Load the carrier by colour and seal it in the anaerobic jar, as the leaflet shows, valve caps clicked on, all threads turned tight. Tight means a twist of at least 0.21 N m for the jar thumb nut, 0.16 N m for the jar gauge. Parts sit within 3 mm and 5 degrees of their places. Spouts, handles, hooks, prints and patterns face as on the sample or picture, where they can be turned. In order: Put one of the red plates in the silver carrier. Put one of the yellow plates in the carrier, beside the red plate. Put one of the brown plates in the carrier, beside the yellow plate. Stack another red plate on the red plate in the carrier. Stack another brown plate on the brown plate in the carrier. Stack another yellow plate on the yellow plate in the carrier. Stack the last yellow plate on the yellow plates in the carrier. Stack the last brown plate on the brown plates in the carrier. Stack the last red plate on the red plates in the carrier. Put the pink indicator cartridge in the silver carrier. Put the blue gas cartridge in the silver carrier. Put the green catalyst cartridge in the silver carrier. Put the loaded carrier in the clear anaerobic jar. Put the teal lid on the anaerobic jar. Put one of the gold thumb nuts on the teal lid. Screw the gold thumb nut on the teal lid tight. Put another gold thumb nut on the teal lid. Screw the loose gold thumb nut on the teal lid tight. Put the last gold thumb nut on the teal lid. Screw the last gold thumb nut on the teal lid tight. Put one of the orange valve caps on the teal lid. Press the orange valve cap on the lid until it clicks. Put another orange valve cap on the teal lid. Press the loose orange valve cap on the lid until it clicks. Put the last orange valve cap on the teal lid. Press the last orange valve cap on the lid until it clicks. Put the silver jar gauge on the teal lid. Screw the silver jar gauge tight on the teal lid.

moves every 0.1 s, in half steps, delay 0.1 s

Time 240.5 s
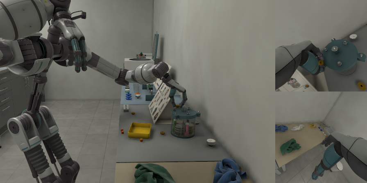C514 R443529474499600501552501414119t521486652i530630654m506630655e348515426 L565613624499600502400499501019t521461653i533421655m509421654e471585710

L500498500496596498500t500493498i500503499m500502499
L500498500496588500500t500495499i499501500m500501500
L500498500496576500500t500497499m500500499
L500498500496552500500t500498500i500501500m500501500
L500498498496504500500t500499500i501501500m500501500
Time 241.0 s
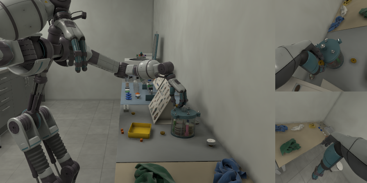C514 R443529474499600500552501414119t521486652i530630654m506630655e348515426 L565613625501600501431500573021t522462653i533420655m509420654e468573723

L500500496498458500500t499500500i501500500m500501500
L500500496500426500500m500499500e488560471
L500500496500410500500t501500500i500498500e487600437
L500504498500396502500t501501500m500498500
L502502500500386500500t501499500i500500499m500501500
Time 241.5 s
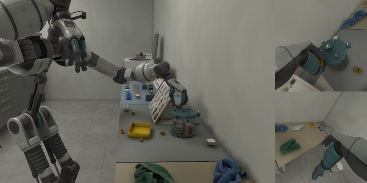C514 R443529474499600500552501414119t521486652i530630654m506630655e348515426 L565613624499600499402499520024t521463654i534419655m509418655e466588714

L504500500502380500500t500501499i500499499m500499499
L502498498504382500500t500499500i499501500m500501500
L502498496504398500500t500497500i499499501
L502500496504424500500t501493499i499502500m500503500e535514417
L500500500504472500500t501488497i499504499m500505498
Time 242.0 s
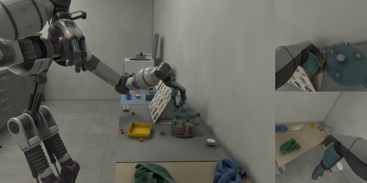C514 R443529474499600500552501414119t521486652i530630654m506630655e348515426 L565613624500600498424499435022t521462654i533420655m509419655e475598689

L500498502504522500500t500501500i500503500m500503500
L498498504504568500500t501502500m500503500
L498498504502600500500m500503500e465464607
L498500502500614498500i501501500
L496500502498618498500
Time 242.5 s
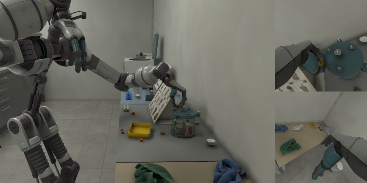C514 R443529474499600501552501415119t521486652i530630654m506630655e348515426 L565613624500600502401500489021t522463653i534422655m509422655e470591707

L496500500496612500500m500502500e473438590
L498498500496602500500
L498498500496590500500m500503499e497448542
L498500500496576500500t500499500
L498500500496548500500t500502500i499498500m500500499
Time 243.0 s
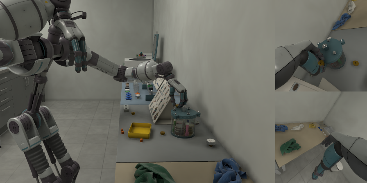C514 R443529474499600500552501414119t521486652i530630654m506630655e348515426 L565613625501600501426500568021t522463653i534422655m509421655e467578721

L498500498496500500500t500505500i499494500m500497499
L498500498498454502500t500506500m500496499e491530489
L498500496500422502500t500503500i500497500m500496499e487568461
L500500498500402500500
L502498498500390500500e508564431
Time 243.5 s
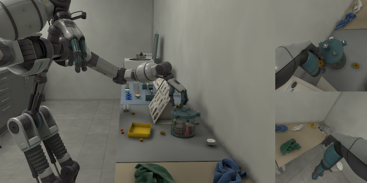C514 R443529474499600500552501414119t521486652i530630654m506630655e348515426 L564613624499600500406499535031t521468653i534417655m509417654e465588715

L504498500502384498500t500498500i500502500m500501501
L502502498502380500500t500496500m500500501
L504498498504384500500t500493499i500503499m500501500
L502496496504404500500t500497500i500503500m500502500e542522394
L502498498504432500500t500498500i500503500m500505500e537496437
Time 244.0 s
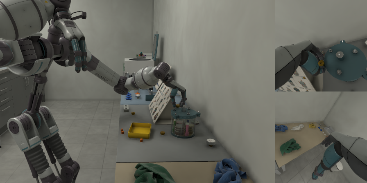C514 R443529474499600500552501414119t521486652i530630654m506630655e348515426 L565613624499600498418498443024t521463653i534420654m509418654e473599690

L500498500504482498500t500497499m500502499e520480496
L500500504504532498500t501490497i499504498m500505498
L498500504502576500500t501490497i499504498
L498498504500602500500e463462607
L498496504500614500500t499491498m500504499
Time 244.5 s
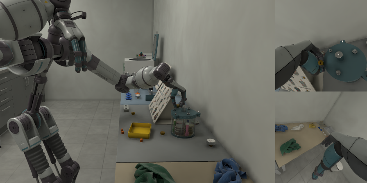C514 R443529474499600501552501414119t521486652i530630654m506630655e348516426 L565613624499600501407500463019t523460652i533423654m509420654e473596696

L498498504498616498500t499489497i500504499
L498498504496610498500t499489497i500505499m499505498e475438586
L500496504496600500500t499489497i500506499m499506498e489436567
L502496504496586500500i499506499
L502498502496572500500t499489497
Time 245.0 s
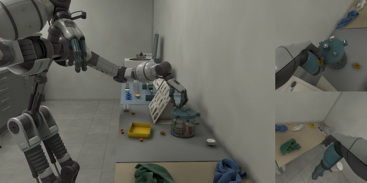C514 R443529474499600501552501414119t521486652i530630654m506630655e348516426 L564613624500600502420499560018t522459652i534423654m508420654e467580720

Lt500494498i499503499m500503499
L502498500496490500500t500499500i500499500m500499500
L502498498498446500500t500500499e487536485
L500498498498418500500t500500499i500498500m500499500e485572459
L500500498500402500500t500500499m500499500
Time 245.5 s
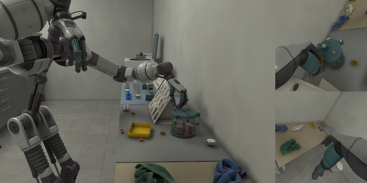C514 R443529474499600500552501414119t521486652i530630654m506630655e348515426 L565613624500600500416500555021t522461652i534422654m508419654e466581720

L502502498502390500500t500501500i500498500m500499500
L504496498502384500500t500500501i501500500
L504498498502380500500i500501500m500501500
L502498498504388500500t499504501m501502500
L502500496504410500500t500501500i499499500m501500500e538522399
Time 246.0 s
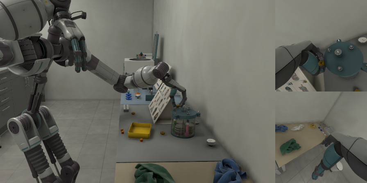C514 R443529474499600500552501414119t521486652i530630654m506630655e348515426 L565613624500600498412499452023t522463653i534421654m509419654e472598694

L500500496504442500500t500494499i499502500m500502500e532492447
L500498500504494500500t501487497i499505499m500504498
L500498504504542500500t501485496i499507498m499506497
L498500504502584500500m500505498e471472593
L498500504500608500500m500505499
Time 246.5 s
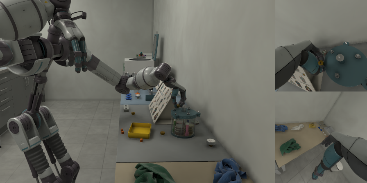C514 R443529474499600501552501414119t521486652i530630654m506630655e348515426 L565613623500600500414500449018t522460652i533423654m509420653e474597692

L498500504500618500500
L498500504498616500500i500505499e466446599
L498500504496606500500e479436584
L500498504496598500500e491436563
L502498504496586500500
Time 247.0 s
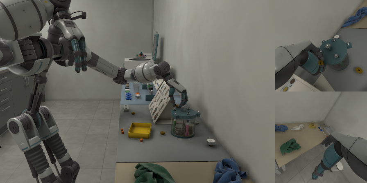C514 R443529474499600501552501414119t521486652i530630654m506630655e348515426 L564613624500600502413499550018t523460652i534423654m509420654e467581719

L502500502496570500500t499489497
L502498502496530500500t500495499i500502499m500502499
L502500500498482500500t501500500i500499500m500499500
L502500498498440500500t500500499e486550477
L500500498500414500500t500501500i500499500m500499500e486580451
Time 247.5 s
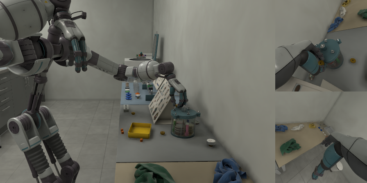C514 R443529474499600500552501414119t521486652i530630654m506630655e348515426 L565613625500600500419500559021t523462653i534422654m509419654e466581720

L500502498500398500500i500499500m500499500
L502498498500388500500t500502500i500497500m500498500
L504498498502384500500t500499500i500499500m500501500
L502500496502382500500t500499500i500501500
L502498496504392500500t499502500m500503500
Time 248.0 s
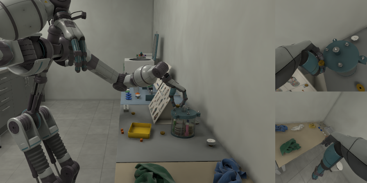C514 R443529474499600500552501414119t521486652i530630654m506630655e348515426 L565613625500600498406499466023t522463653i534420654m509418654e470597699

L502500496504414500500t499501500i499499500m499500500e541514406
L502500496504442502500t500495499i499501500m500502499e536488449
L500500500504472502500t501488497i499504499m500504498
Lt501486497i499506499m500506498
hold
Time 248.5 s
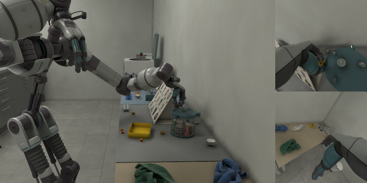C514 R443529474499600500552501414119t521486652i530630654m506630655e348515426 L565613624500600500430500428019t522461652i533422654m509421653e476598687

Lt500487497
L500500500502512500500i500505499m500505499
L500500500500534500500t500487496m500506498
L498500502500562500500
L498502504500590500500t501489497e466470601
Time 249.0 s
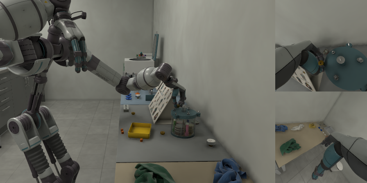C514 R443529474499600501552501415119t521486652i530630654m506630655e348515426 L565613624500600501416501445018t522461652i534423654m509421654e474596693

L498502502500610500500i499503499m499505499
L498500502498618502500t500490498
L498500502498616500500m500504499e468444595
L498502502496606500500t500491498e480438578
L498502502496598500500t500492498e493440557
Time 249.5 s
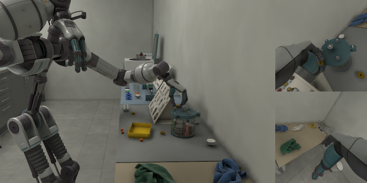C514 R443529474499600501552501414119t521486652i530630654m506630655e348515426 L565613624500600502408499538019t522461653i533422654m509421654e467583717

L500500502496584500500t500493498i500503499m500503499
L500500500496564500500t500495499i500502500m500503499
L500500498496520500500t500498500i500501500m500501500
L500502498496472502500t500499500i499500500m500499500e494518495
L500502496498432502500t500500499i500499500e486560471
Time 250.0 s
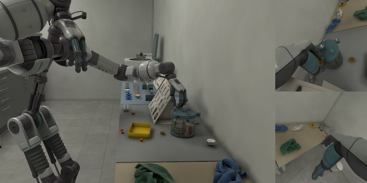C514 R443529474499600500552501414119t521486652i530630654m506630655e348515426 L565613624500600500426500567021t522462653i533422654m509420655e467579721

L500502498500410500500i500498500m500499500e488578449
L502500498500394500500t500501500i500498500
L502498500502386500500i500499500
L502500498502382500500t500501501i500499500m500500499
L504498498504382500500t500501500m500501500
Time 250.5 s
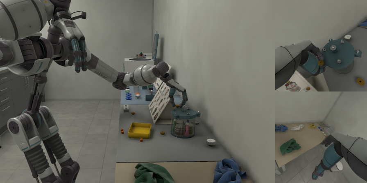C514 R443529474499600500552501414119t521486652i530630654m506630655e348515426 L565613624499600499402499483023t521463653i533420654m509419654e468595704

L504498496504396500500m500501500
L502498496504418500500t500494498i500503499m500503499e539506417
L500500498504462500500t501488497i500506499m500505498e528484476
L500496502504514500500t501485496i499507498m499507497
L498498504504562500500
